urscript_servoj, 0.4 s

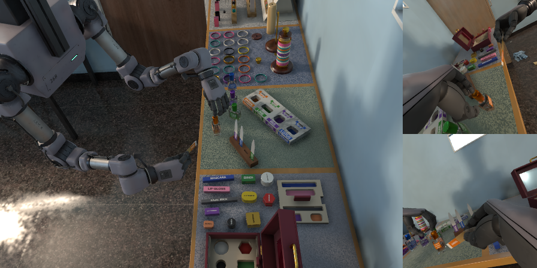R joints 7 -1 100 64 -55 0, 547 -55 118, 10 91 -41, 96 3 29, 0, tips 15 40 123, 21 52 125, 5 50 125, -12 43 56, -28 40 51. L joints 22 2 102 30 -88 -34, 571 187 119, 10 -10 -99, -73 67 -14, 30, tips 15 -23 124, 22 -66 125, 5 -71 125, -13 -71 122, -33 -72 110. Torso joints 461. Base. Camera 971 -648 1083, -32 56 -77, 92 38 -11
servoj([0.1239, -0.0251, 1.7532, 1.1118, -0.9594, 0.0008]) # right
rq_move(255) # right
set_thumb([0.015, 0.040, 0.123]) # right
set_index([0.021, 0.052, 0.125]) # right
set_middle([0.005, 0.050, 0.125]) # right
set_ring([-0.012, 0.043, 0.056]) # right
set_little([-0.028, 0.040, 0.051]) # right
servoj([0.3805, 0.0280, 1.7829, 0.5272, -1.5295, -0.5875]) # left
rq_move(174) # left
set_thumb([0.015, -0.023, 0.124]) # left
set_index([0.022, -0.066, 0.125]) # left
set_middle([0.005, -0.071, 0.125]) # left
set_ring([-0.013, -0.071, 0.122]) # left
set_little([-0.033, -0.072, 0.110]) # left
set_torso([0.461])
set_base([0.000, 0.000, 0.0000])

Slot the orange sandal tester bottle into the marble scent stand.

servoj([0.1226, -0.0263, 1.7527, 1.1123, -0.9588, -0.0013]) # right
set_thumb([0.015, 0.052, 0.119]) # right
set_index([0.021, 0.047, 0.123]) # right
set_middle([0.005, 0.043, 0.122]) # right
set_little([-0.027, 0.039, 0.051]) # right
servoj([0.4289, -0.0531, 1.7032, 0.4175, -1.5508, -0.6132]) # left
rq_move(170) # left
set_thumb([0.015, -0.023, 0.125]) # left
set_index([0.022, -0.070, 0.125]) # left
set_base([0.000, 0.000, -0.0001])
